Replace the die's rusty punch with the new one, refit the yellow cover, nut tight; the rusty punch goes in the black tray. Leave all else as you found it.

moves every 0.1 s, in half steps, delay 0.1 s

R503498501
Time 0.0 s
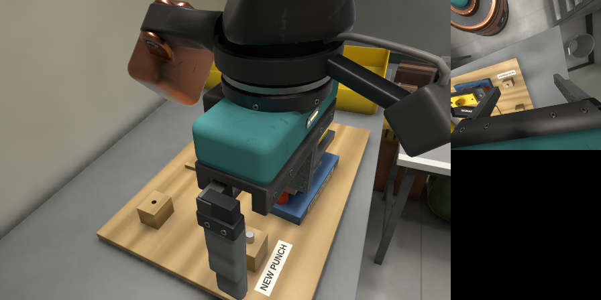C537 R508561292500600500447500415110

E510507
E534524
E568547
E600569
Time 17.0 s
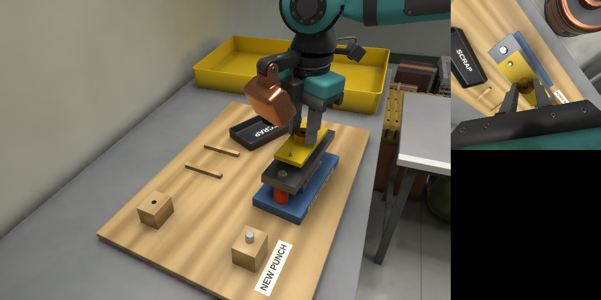C537 R531593370500600500572500430030

R506498501500352500500
R504498500500352500500
R504498501500352500500
R504498502500350500500
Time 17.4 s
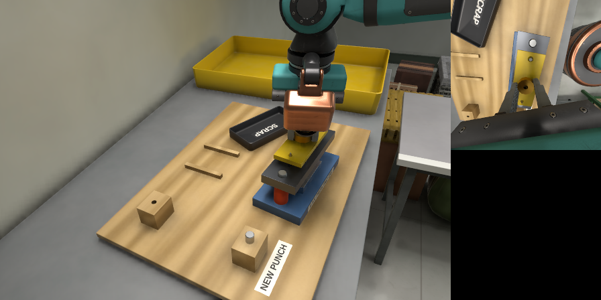C537 R531593370500600500600500502030

R504498500500350500500
R504498501500370500500
R502498501500412500500
hold
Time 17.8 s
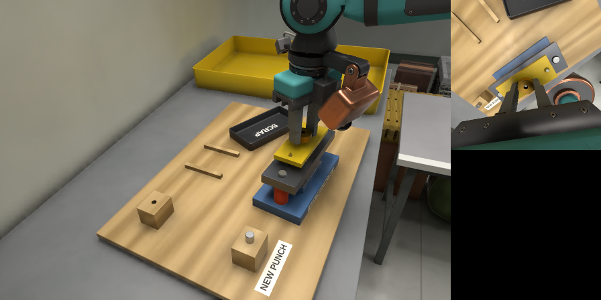C537 R531592370500600500572500569030

hold
R503498500
R503498500500498500500
hold
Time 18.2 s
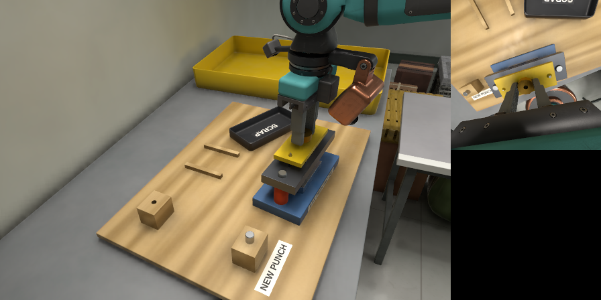C537 R531592370500600500562500578030

hold
R503498500500500500510
hold
hold
hold
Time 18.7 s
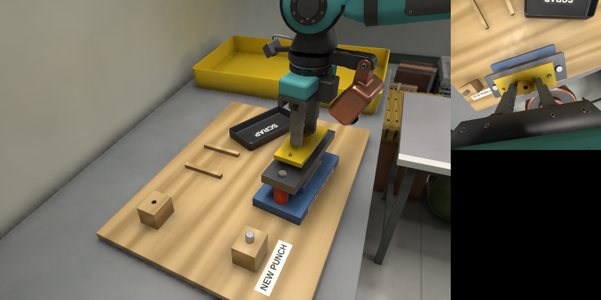C537 R531593370500600500562500578040

R502496499500510500500
R502496499500534500500
R502496499500566500500
R502498499500600500500
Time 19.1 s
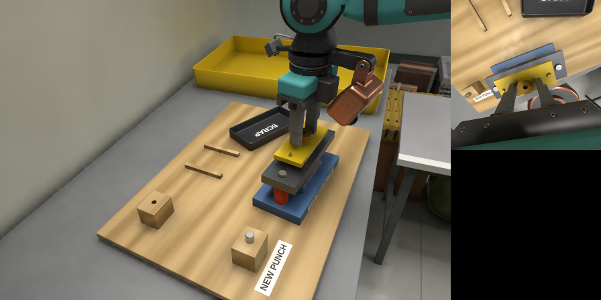C537 R531592370501600500572500569040

R503498500500624500500
R502498501502640501500
R502498501502646501500
R502498501500648500500
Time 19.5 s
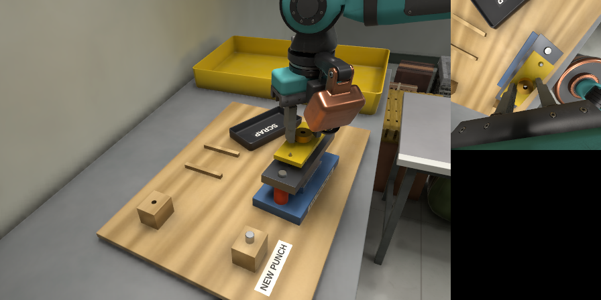C537 R531592370501600500600499508040

R502498498500648500500
R502498500500650500500
R502498499501650502500
R502498499501650502500
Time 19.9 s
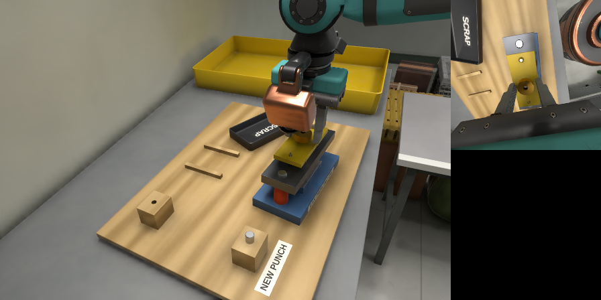C537 R531593370501600500576499434040

R502496499501650502500
R501496498500648500500
R503496499500648500500
R502498499500648500500
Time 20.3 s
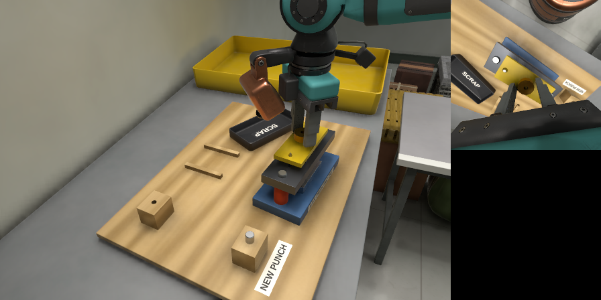C537 R531592370500600500507500400040

R502498500500650500500
R502498500500650500500
R502498499500650500500
R502498499500650500500
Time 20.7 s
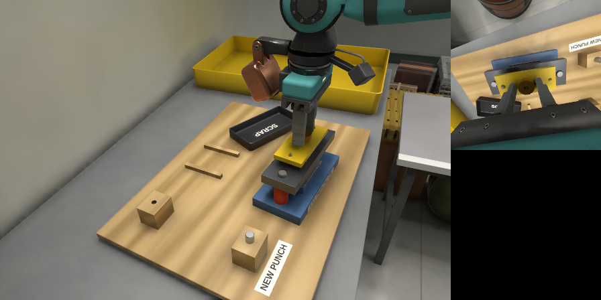C537 R531592370500600499434500425040

R501498499503650500500
R501498498503648500500
R503498499500648500500
R502498499500648500500
